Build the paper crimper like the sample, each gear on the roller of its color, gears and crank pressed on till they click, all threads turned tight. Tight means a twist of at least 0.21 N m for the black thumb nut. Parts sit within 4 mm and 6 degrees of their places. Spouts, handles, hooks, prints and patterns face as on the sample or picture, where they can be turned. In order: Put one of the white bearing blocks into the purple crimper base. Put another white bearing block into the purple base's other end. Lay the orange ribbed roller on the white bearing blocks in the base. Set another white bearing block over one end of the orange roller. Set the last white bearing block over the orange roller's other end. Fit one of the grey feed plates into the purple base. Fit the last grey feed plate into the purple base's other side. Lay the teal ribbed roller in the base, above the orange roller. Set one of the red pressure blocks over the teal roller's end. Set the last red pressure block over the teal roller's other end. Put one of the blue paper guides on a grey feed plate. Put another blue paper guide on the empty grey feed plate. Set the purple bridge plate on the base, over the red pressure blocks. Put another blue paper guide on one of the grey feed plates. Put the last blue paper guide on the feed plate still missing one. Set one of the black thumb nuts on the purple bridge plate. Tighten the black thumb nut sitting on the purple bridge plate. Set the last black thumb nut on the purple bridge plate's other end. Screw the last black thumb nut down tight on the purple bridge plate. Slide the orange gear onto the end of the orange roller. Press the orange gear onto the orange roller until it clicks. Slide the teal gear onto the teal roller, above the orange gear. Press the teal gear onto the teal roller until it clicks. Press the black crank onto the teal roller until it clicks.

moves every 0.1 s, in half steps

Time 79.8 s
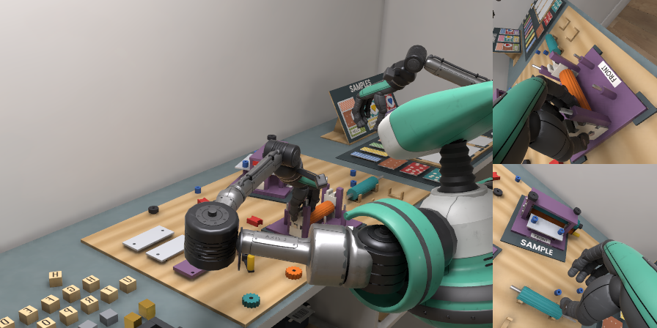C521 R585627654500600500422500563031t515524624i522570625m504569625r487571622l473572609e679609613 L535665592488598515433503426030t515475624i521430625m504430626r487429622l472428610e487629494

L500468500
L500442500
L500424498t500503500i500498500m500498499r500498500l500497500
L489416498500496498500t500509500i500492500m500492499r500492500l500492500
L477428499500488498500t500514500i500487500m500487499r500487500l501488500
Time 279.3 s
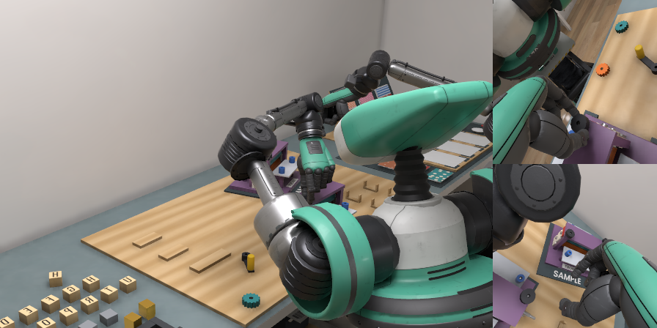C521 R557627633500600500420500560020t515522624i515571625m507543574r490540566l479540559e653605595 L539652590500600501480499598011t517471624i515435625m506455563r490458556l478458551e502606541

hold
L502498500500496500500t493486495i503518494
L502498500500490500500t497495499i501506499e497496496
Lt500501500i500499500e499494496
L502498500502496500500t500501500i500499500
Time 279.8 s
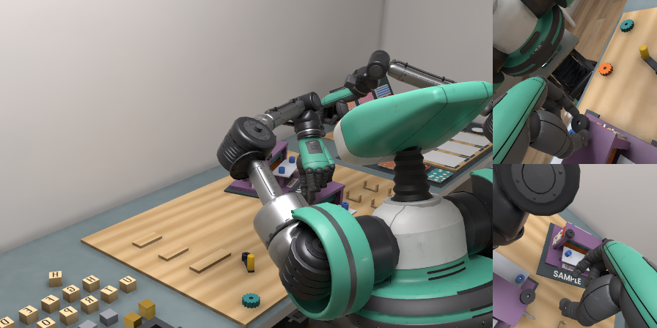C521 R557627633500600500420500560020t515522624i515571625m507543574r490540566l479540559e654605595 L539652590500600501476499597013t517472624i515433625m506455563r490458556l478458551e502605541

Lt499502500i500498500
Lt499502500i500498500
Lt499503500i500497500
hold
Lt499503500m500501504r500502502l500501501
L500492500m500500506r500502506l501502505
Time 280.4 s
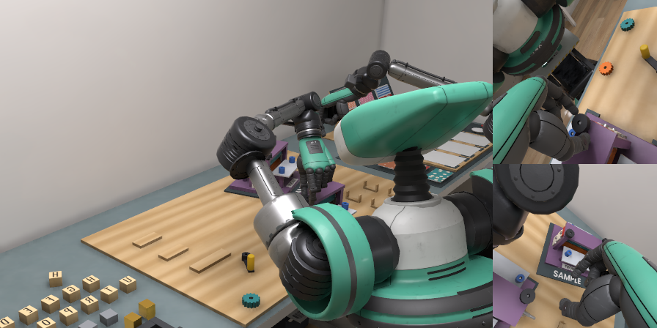C521 R557627633500600500420500560020t515522624i515571625m507543574r490540566l479540559e653606595 L539652590500600501475499597018t516476624i515430625m506456565r490459557l478459552e501605541

L500478500m500500506l500501503
L498454500500498500500t499501500m500500503l501502505e522462489
L496434499498494500500m500500502r500500502l500501504e552424477
L487436499500482500500m500500502r500500502e543426471
L477460499502472500500m500500502r500500502l500500502e501466477
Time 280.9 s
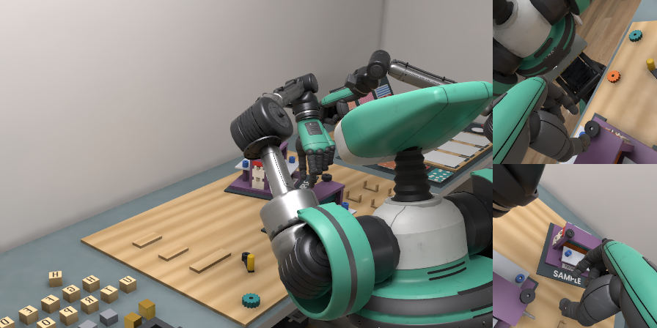C521 R557627633500600500420500560020t515522624i515571625m507543574r490540566l479540559e653605595 L537640590500600501467499595020t515477624i515429625m506456570r490460563l478461558e508594537

L465482501500464500500m500500502r500500502e466500485
L462492502500462500500m500500502r500500502l501500501e452512485
L463492499500460500500m500500502r500500502e449512482
L467492499500460500500m500500502e450512478
L467490499500460500500m500500502e453512479
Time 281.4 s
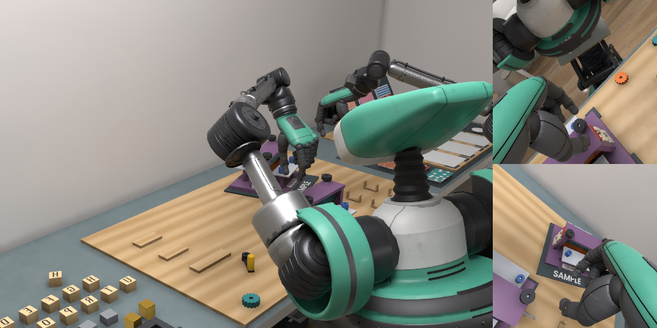C521 R557627633500600500420500560020t515522624i515571625m507543574r490540566l479540559e653606595 L528637590500600501438499578020t515478624i515429625m506456573r490460566l479461559e498595533

L465492499500460500500e454512477
L463494499500462500500e456514476
L465492499500462500500e454520477
L465492501500460500500e456520474
L465492499500460500500e460516474
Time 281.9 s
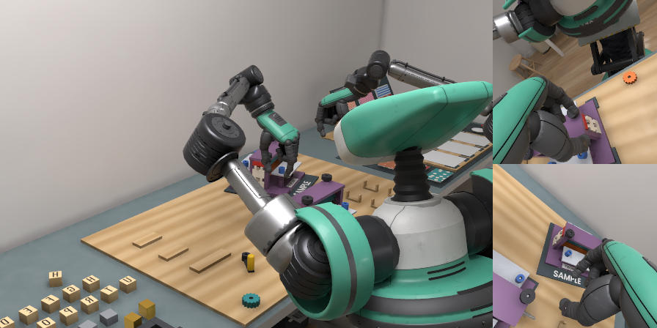C521 R557627633500600500420500560020t515522624i515571625m507543574r490540566l479540559e654605595 L519636590500600501414499552020t515478624i515429625m506456574r490460566l479461559e486599527

L465492499500462500500e463514471
L465492499500462500500e463518471
L467492499500462500500e465518470
L465492499500460500500e465520470
L465492501500460500500e469516470
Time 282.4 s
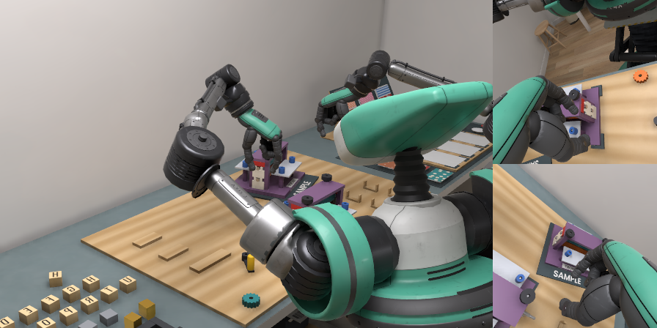C521 R557627633500600500420500560020t515522624i515571625m507543574r490540566l479540559e653606595 L510634590500600501402500519020t515478624i515429625m506456574r490460566l479461559e477603520

L465492499500460500500e472514471
L467492499502462500500e473512469
L465494499502462500500e477506466
L465492501500462500500
L465492499500460500500
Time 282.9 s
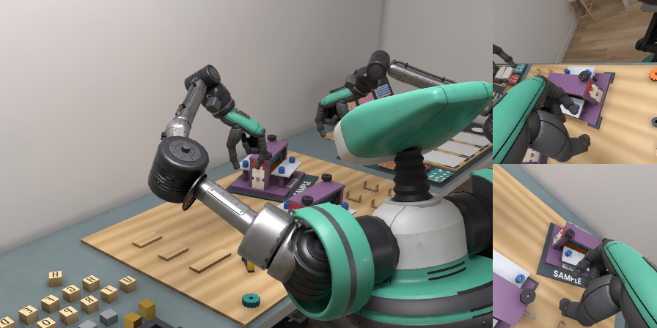C521 R557627633500600500420500560020t515522624i515571625m507543574r490540566l479540559e653606595 L501632590500600501401500485020t515478624i515429625m506456574r490460566l479461559e471606512

L467490499500460500500
L465492499500462500500
L465492499500462500500
L465492501500460500500e490494463
L465492501500460500500e493492465
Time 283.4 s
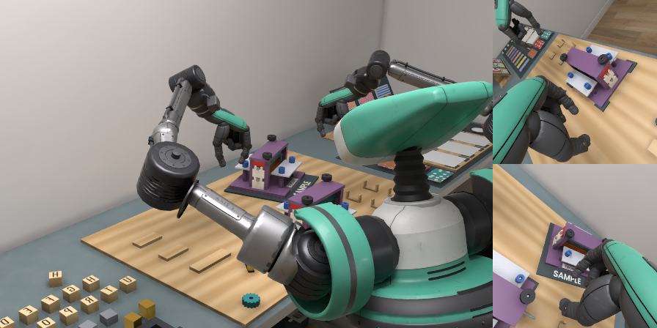C521 R557627633500600500420500560020t515522624i515571625m507543574r490540566l479540559e653605595 L492630590500600500412500452020t515478624i515429625m506456574r490460566l479461559e467605503

L467492499500462500500e493494467
L465492499500462500500e493496467
L465490499500462502500
L465492499500460502500
L465494499500460500500
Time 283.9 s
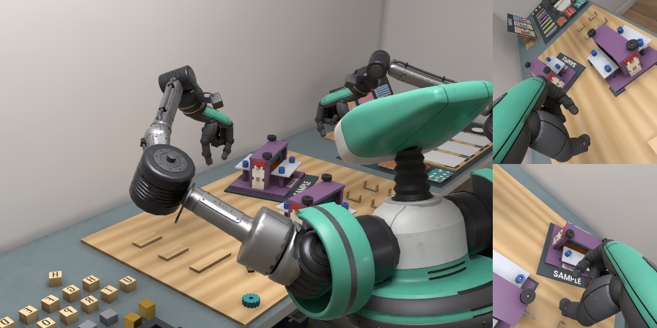C521 R557627633500600500420500560020t515522624i515571625m507543574r490540566l479540559e654605595 L483629590500600500434500425020t515478624i515429625m506456574r490460566l479461559e466604495

L467494501502462500500
L469492500500466500500
L477494499500474500500
L484496499500482500500
L492496500500488502500e502494491
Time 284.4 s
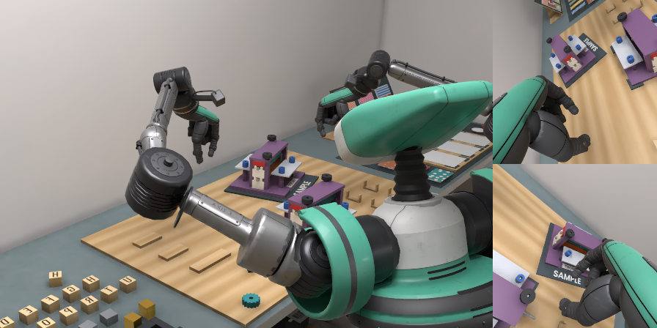C521 R557627633500600500420500560020t515522624i515571625m507543574r490540566l479540559e654605595 L477627591500600501454501411020t515478624i515429625m506456574r490460566l479461559e465604491

Le504492497
hold
hold
hold
B495501503
L500500500 B483504509
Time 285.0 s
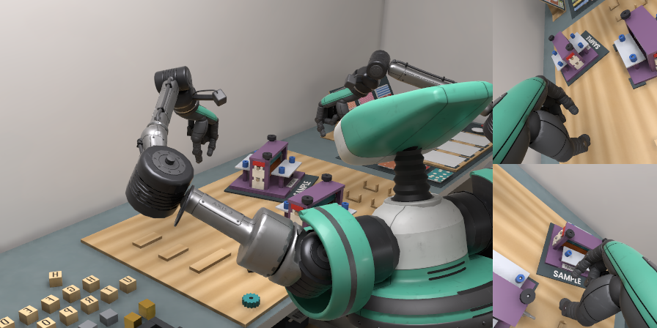C521 R557627633500600500420500560020t515522624i515571625m507543574r490540566l479540559e653605595 L477627590499600500455500411020t515478624i515429625m506456574r490460566l479461559e465603489

B468507517
L501494487502500500500 B454510523
B445511528
B442512529
B447511527
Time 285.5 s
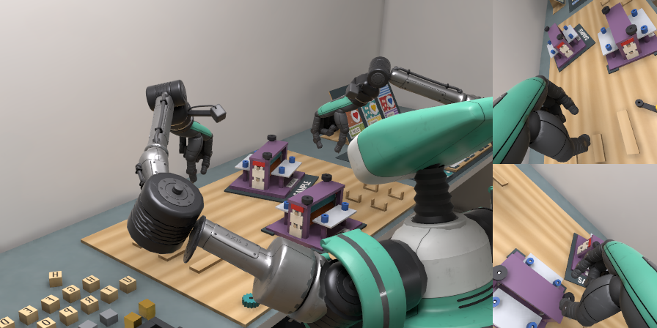C521 R552627606500600500415500553020t515522624i515571625m507543574r490540566l479540559e651605578 L476627558500600501463501407020t515478624i515429625m506456574r490460566l479461559e472603457

B458509521
B473505514
B489502507
hold
hold
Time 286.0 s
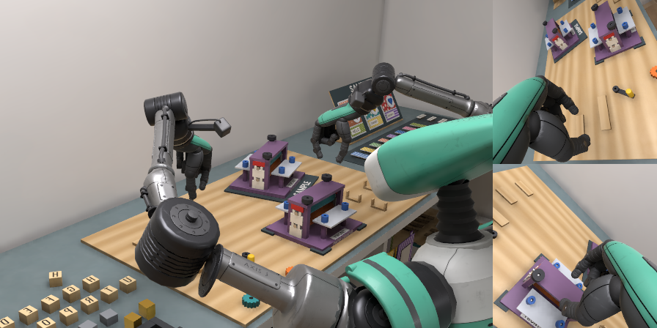C521 R550627593500600500413500550020t515522624i515571625m507543574r490540566l479540559e651605568 L477627540499600501467501406020t515478624i515429625m506456574r490460566l479461559e477603440

L498500502
hold
hold
hold
hold
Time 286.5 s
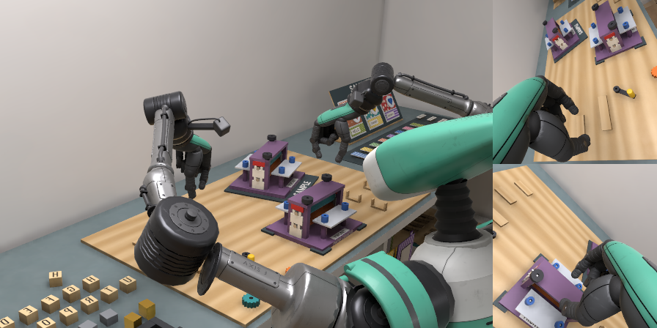C521 R550627593500600500413500550020t515522624i515571625m507543574r490540566l479540559e651605568 L477627541500600501467501406020t515478624i515429625m506456574r490460566l479461559e477603440

hold
hold
R499500496t500499500i500502500
R495508487504500499500t500493500i500507500
R489522476509498496500t500492500i500508500
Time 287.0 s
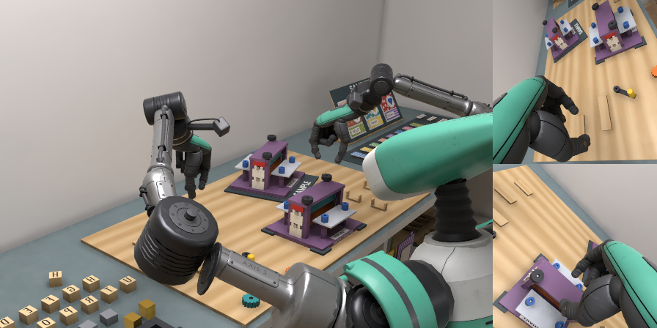C521 R550628592501600501413500550022t515521624i515573625m507543574r490540566l479540559e651605568 L476627541500600501467500406020t515478624i515429625m506456574r490460566l479461559e477603440

R480540455517496492500
R473554436520494490500
R466566423526494486500
R462574416528492486500e453476498
R459578412528492488500e438472495
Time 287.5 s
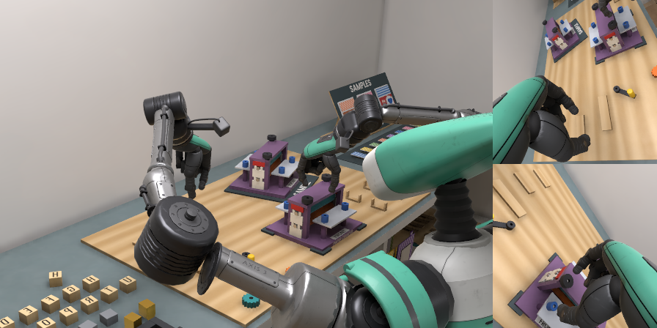C521 R543642578510597520411500546032t515514624i515579625m507543574r490540566l479540559e644603568 L476627541500600501467500406020t515478624i515429625m506456574r490460566l479461559e477603440

R461578412528492488500e423472492
R462578414530492486500e406476489
R462578414530492486500e392480482
R465574419526494488500e388486474
R469566427524494489500e393492469
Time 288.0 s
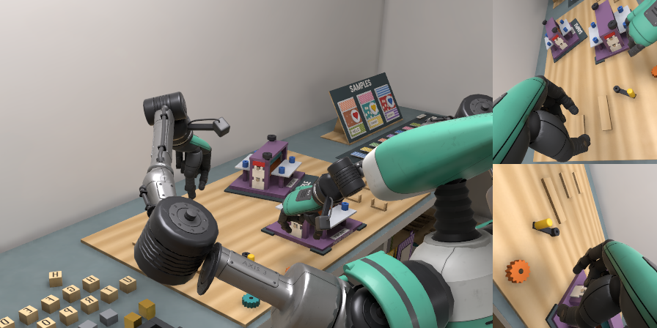C521 R533662558519587545408500540032t515514624i515579625m507543574r490540566l479540559e620597565 L476627541500600500467500406020t515478624i515429625m506456574r490460566l479461559e477603440

R476548446519496492500e416494470
R484534462511496496500
R492516483505498497500
R499506494
R500498500500500500500
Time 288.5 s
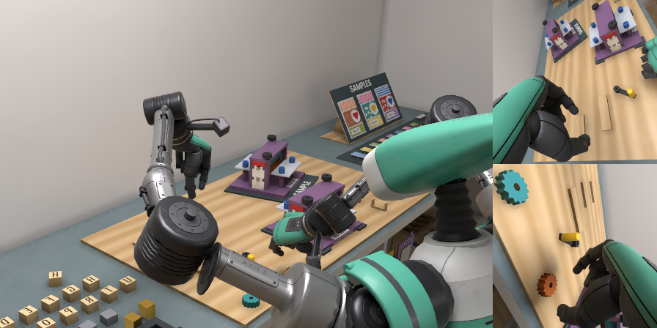C521 R529669550522581554407500538032t515514624i515579625m507543574r490540566l479540559e607596560 L476627541500600501467500406020t515478624i515429625m506456574r490460566l479461559e477603440

hold
hold
hold
R502510500
R502522502
R502534502
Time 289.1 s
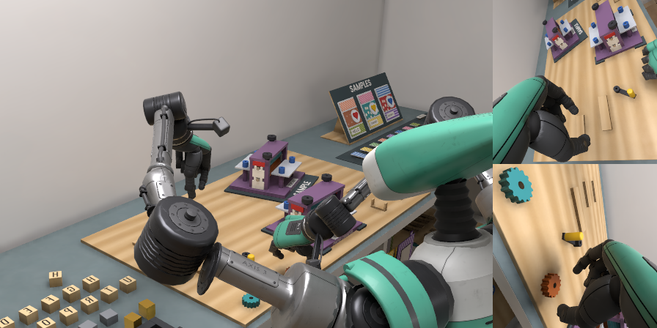C521 R530672550522581554407500538032t515514624i515579625m507543574r490540566l479540559e606597560 L476627541500600501467500406020t515478624i515429625m506456574r490460566l479461559e477603440

R502540502t500504500i500498500
R500538500t500506500i500495500
R500530498
R500516500t500504500i500496500
Rt500503500i500496500
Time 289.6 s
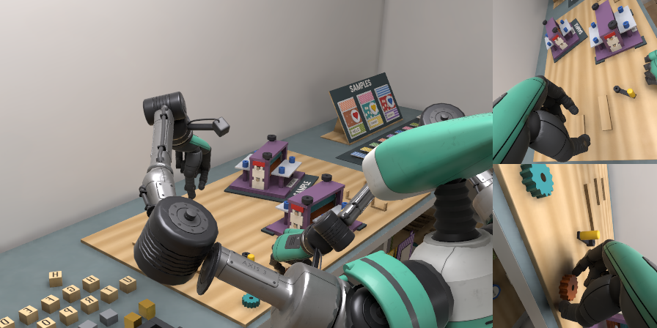C521 R530679550522581554407500538023t515520624i515574625m507543574r490540566l479540559e603601561 L476627541500600501467500406020t515478624i515429625m506456574r490460566l479461559e477603440

Rt500503500i500496500
Rt500504500i500496500
Rt500504500i500496500
Rt500504500i500496500
Rt500501500i500499500
Rt501509498i501491498m500500499r500500499l500500499
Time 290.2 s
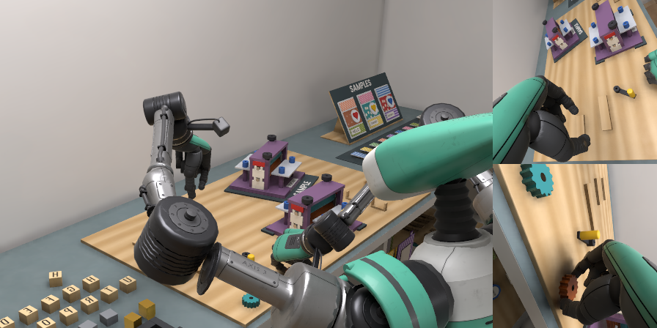C521 R530679550522581554407500538018t515523625i515570625m507543574r490540566l479540559e603601561 L476627541500600501467500406020t515478624i515429625m506456574r490460566l479461559e477603440

Rt502519495i503482495m500500497r500500497l500500497
Rt502516496i502485496
Rt501512497i501488497m500500497r500500497
Rm500500497r500500497l501501498
Rm500500497l501501498
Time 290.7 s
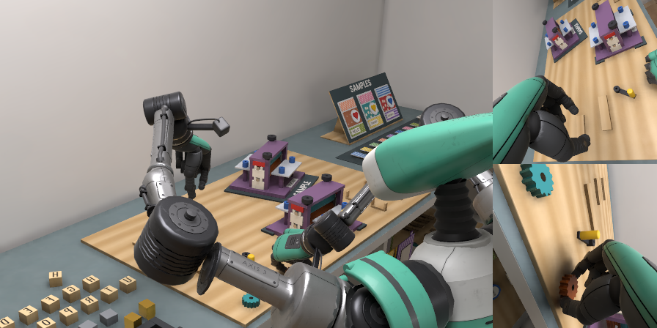C521 R530679550522581554407500538016t515525624i515568625m507543570r490540561l479540555e603601561 L476627541500600501467500406020t515478624i515429625m506456574r490460566l479461559e477603440

Rm500500497r500500497l501501498 Li500499500
Rm500500497r500500497l500500498 Lt515495500i500489500m500501504r500500501
Lt540474492i500465496m498491530r499500517l500502505
Rm500500497r500501498l500500498 Lt550454477i504444484m496449551r496474548l497494528
Lt536440461i510444474m498404532r491422546l488460544
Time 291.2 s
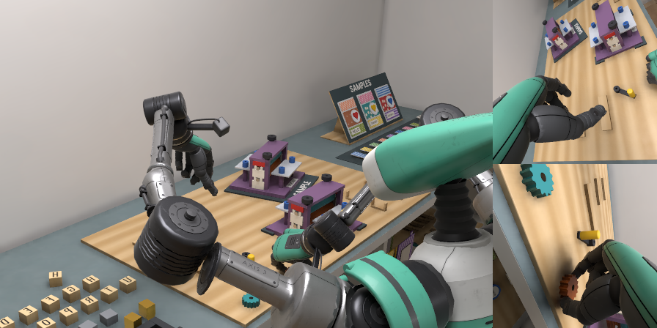C521 R530679550522581554407500538016t515525624i515568625m507543565r490541558l479541552e603601561 L476627541500600501467500406024t563446612i517383618m503430620r488451602l481459578e477603440

Lt501439455i509465478m500406500r493402516l478423524
Rm500501498r499501499l500501499 Lt486460470i508484486m502444481r496423484l483425497
Lt489485490i504496496r501475487l495459486
Lt497501503i502515511m500501501r501496497l500490493
Rr500501499 Lt501512512i497566518m500549519r501522513l501508506
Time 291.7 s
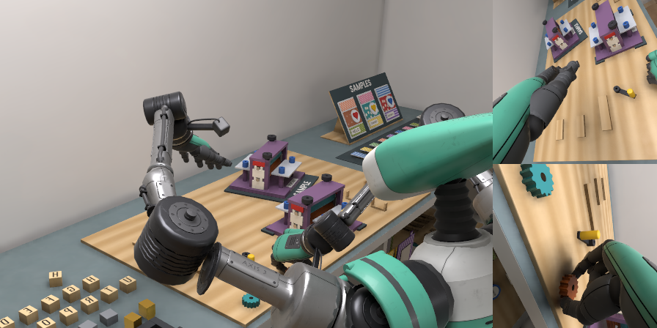C521 R530679550522581554407500538016t515525624i515568625m507544563r490542557l478542551e603601561 L476627541500600501467500406022t559400577i526369608m504356611r483364606l459383591e477603440

Lt493522520i494594486m501596497r504574509l507544514
Lt480530521i495577454m501594457r507597471l516575490
Lt477523515i497534452m500555442r506571444l517567460
Lt483517509r503527449l515532452
Lt494506501i500501493l506504473
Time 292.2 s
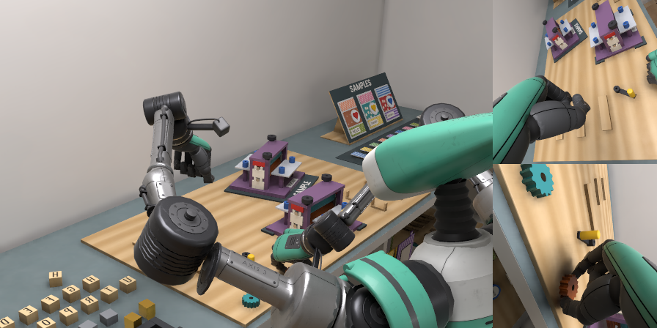C521 R530679550522581554407500538016t515525624i515568625m507544563r490542556l478542551e603601561 L476627541500600501467500406000t536433603i521459568m505460570r490463565l478463560e477603440

Lt498503500i500499495m500500493r500500494l499500491
R500496500 Lt499501499r500499495l500500496
R500484500e507486496 Li500499497m500499496
R502466502
R506442509496500503500
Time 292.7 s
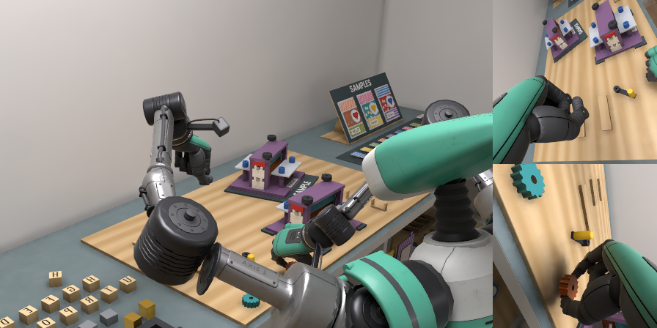C521 R530675550522581554407500537016t515525624i515568625m507544563r490542556l478542551e605599561 L476627541500600501467500406000t535434602i521458564m505460564r490463558l478463554e477603440

R513424522491500508500
R524420548480500514500e604490529
R535426572473500520500e632504534
R540432586470500523500t500514497i502486497m500501500r500501500
R543436587468502525500t501516496i503484496 L502500502
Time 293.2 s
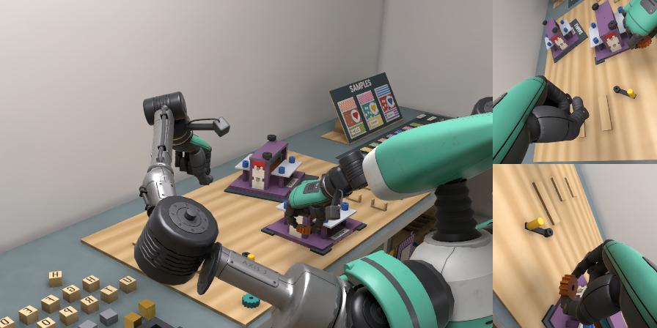C521 R537657564508593536408493538016t514525624i515568625m507545563r490543556l478542551e631599567 L476627541500600501467500406000t535435602i521458564m505459564r490463558l478463554e477603440

R543440589468502525500t501519495i503481494 L510504510
R543444591468502523500t502522494i503479493 L522508520
R544452593468500523500t503525492i503476491 L541516539
R546460595468502525500t504528491i504474491e578544492 L556522554
R547470597468502525500 L567528568
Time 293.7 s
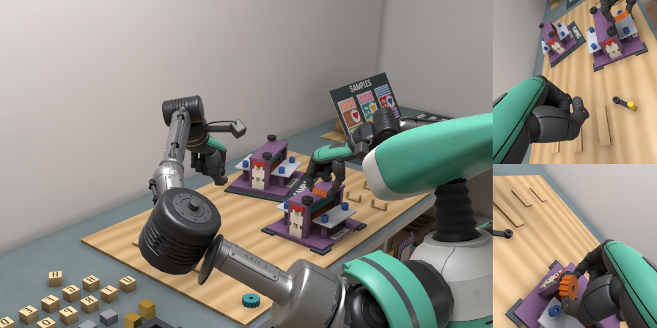C521 R547644586487599509411484542016t514525624i515567625m507545563r490543556l478542551e658612568 L485631550500600500467500406000t535435602i521458564m505459564r490463558l478463554e478602445

R547476599468502525500 L575530574e518482559
R547486600468500523500t503525492i503477492r500500499 L577532576e524482567
R550490602468500525500t502517495i502484495 L577530576e526486568
R550498602468500525500t502512497i502489497l500500499 L577532576e527494572
R550498604468502525500 L577530576e532496575
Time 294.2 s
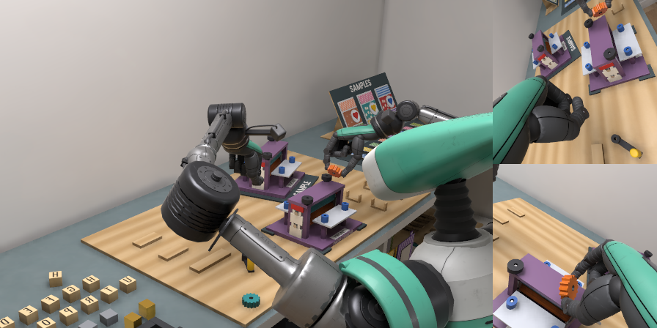C521 R559641611465592481415478547017t514525624i516568625m507545563r490543556l478542551e667621567 L505639569499600500467500406000t535435602i521458564m505459564r490463558l478463554e484598462

R550504602468502523500t502514497i502487497 L577532576e538498576
R547506600468502523500t502512497i501488497 L577532576e542504577
R544512593470500525500t502514497i501487497 L577530576e549506578
R539526582468500525500t502512497i501488497 L577532576e553514577
R529552559468502525500e461552518 L577530576e561518577
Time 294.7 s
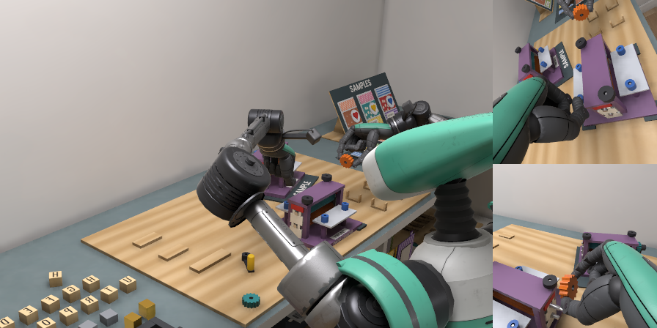C521 R569644633447574458420474554017t515525624i515568625m507545563r490543555l478542550e660627571 L525647589500600500467500406000t535435602i521458564m505459564r490463558l478463554e496600483

R518578537468502525500e470568514 L577532574e562522575
R510598516472502522500t501515497i502485496l500500501e479578506 L569530565e565528566
R503602505475502519500t501512497i502488497e482578502 L556528556e556528554
R494588491484500511500e489566496 L536532535
R486572482e498552490 L518542517
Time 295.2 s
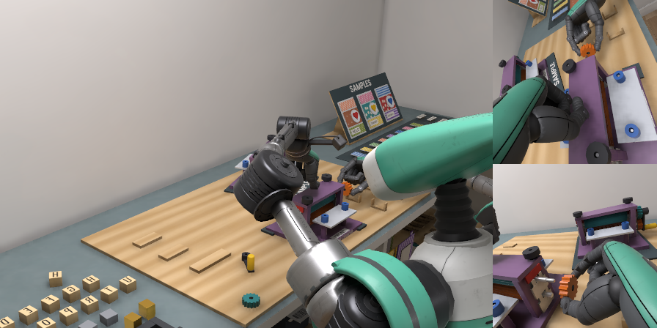C521 R570666635436554445425473560017t515525624i515568625m507545563r490543555l478542551e654645573 L539656603499600500467500406000t535435602i521458564m505459564r490463558l478463554e511606498

R481542475500500500500t502514497i502487496e508536490 L503536505
R480522473t501512498i501488497e514524491 L500528500
R488506482
hold
Rt502513497 Lt500502503
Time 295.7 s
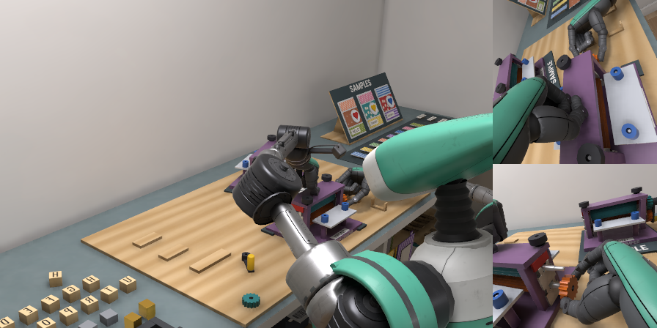C521 R567671631436555446425473560017t515525624i515568625m507545563r490543555l478542551e656651571 L539659603500600501467501406000t534433599i521458564m505459564r490463558l478463554e511608499

hold
Lt500503504
hold
R498500502
Lt500503505
hold
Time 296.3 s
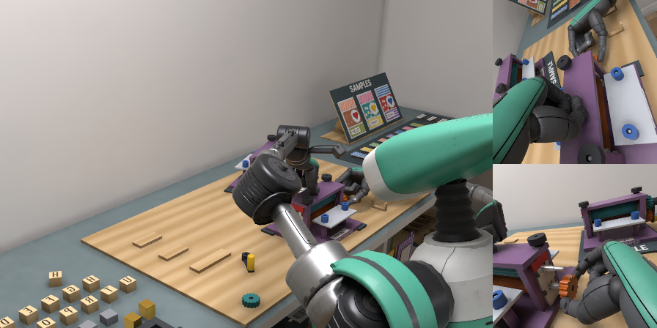C521 R566671631437555445425473560017t515525624i515568625m507545563r490543555l478542551e656651571 L539659603500600502467501406000t534434600i521458564m505459564r490463558l478463554e510608499

Lt500504505
Lt500504505
hold
R498502498 Lt500504506
R495502495t500512497
R494502493500498500500 Lt499505506
R494500493e500510498
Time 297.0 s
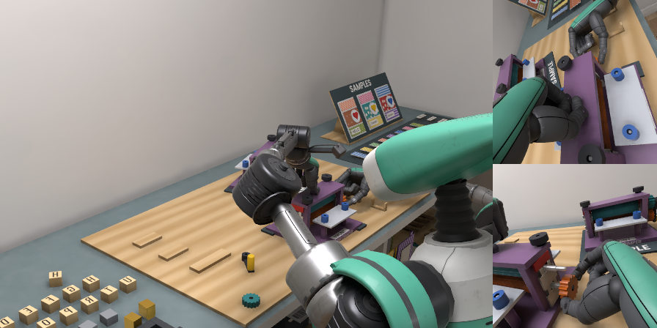C521 R566671630437555445425473560017t514525624i515568625m507545563r490543555l478542551e656651571 L540659603500600502467502406000t534434601i521458564m505459564r490463558l478463554e510608499

R493500493e501512496
R492502491 L500512498
R493500493 Lt500506506
R494500493
R494500493
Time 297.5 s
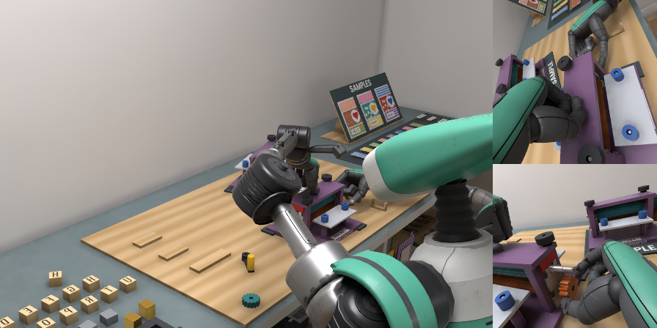C521 R564671628437555445424473560017t514525624i515568625m507545563r490543555l478542551e657653571 L540659603500600502467502406000t534434601i521458564m505459564r490463558l478463554e510608499

R493500493
R493500495
hold
Lt500507506
R500500500
Lt500507507
R500500498t502517496i503484496r500500501l501500500 L500512498
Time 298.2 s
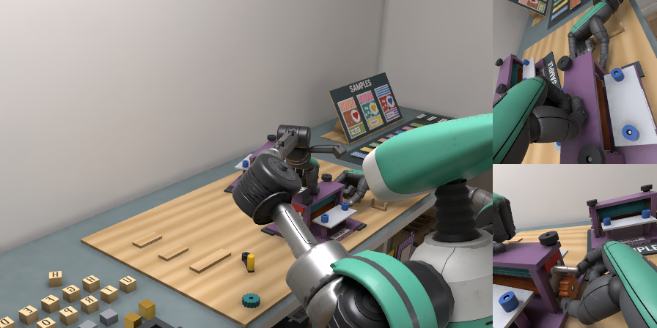C521 R563671627437555445424473560017t514525624i515568625m507545563r490543555l478542551e657653570 L540659603500600502467502406000t534434601i521458564m505459564r490463558l478463554e510608499

R497500495t503525492i504477492 L500516500
R494500491i504476492 L502520502t500507507
R494498489t504527491i504474491 L502526502
R491500486t505532488i505469487r499500499 L503530504
R488500482t506537485i506464484 L503530504t501507508e500522508
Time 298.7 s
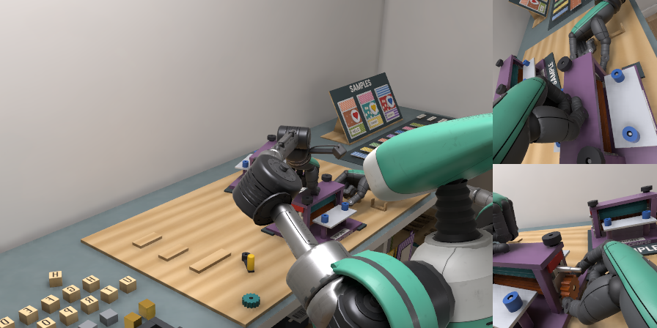C521 R563671626436555446425473561015t512526624i516568625m507545563r490543556l478542551e659653570 L540660604501600503467503406000t534434600i521458564m505459564r490463558l478463554e510609499

R486500480t508541481i507459479 L505530503e500524508
R483500477t510544478i509455475 Le502520512
R483498477t512548474i511452471 L502530500
R483500479t512548473 L502530500t501508510
Ri511449471 Lt501509510
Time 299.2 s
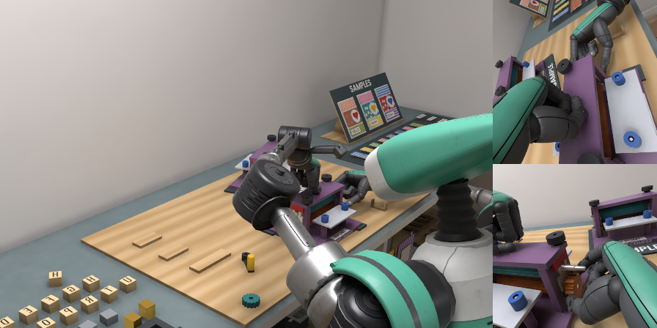C521 R563671624436555446426473561012t508532622i514573624m507545563r489543556l478542551e661652569 L541660605501600503467503406000t534434599i521458564m505459564r490463558l478463554e510612500

hold
Rt514542476 Lt501510511
R483498485 L500530498
R481498479 L500536498t500510512
R478498474 L502540500t500511512e502522508
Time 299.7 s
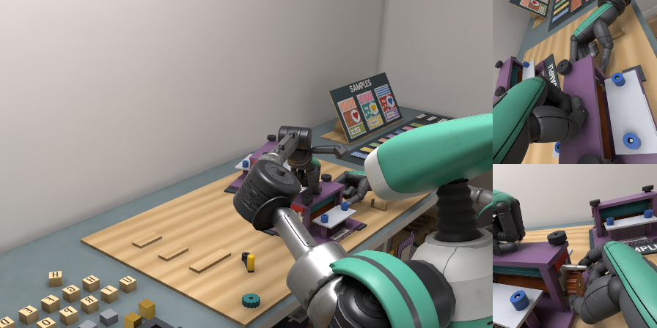C521 R563670624436555447426473561010t506534621i514574624m507545563r489543556l478542551e661652569 L541660605501600503467503406000t535433599i521458563m505459564r490463558l478463554e510612500

R475500470 L502542500e502524510
R473500469 L502544502e504526511
R473498469 Lt500512513e508516511
hold
hold
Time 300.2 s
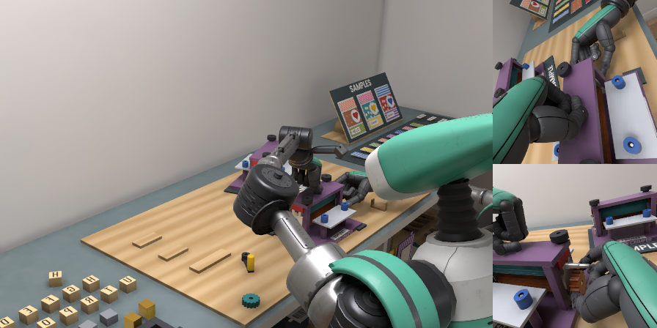C521 R563671623435555448427474563009t505537620i514577624m507545563r489543556l478542551e663652568 L542660606502600504467504406000t534433599i521458563m505459564r490463558l478463554e510614500

R472498475 L497542496
R476500484 L497534496495500505500t500514514
R483502497t512530485i508454483 L500524498496500503500
R487502507t504511497i502483498 L500516498t500515514
R493502516t499501499i499501500 L500508498498502502500t500515514
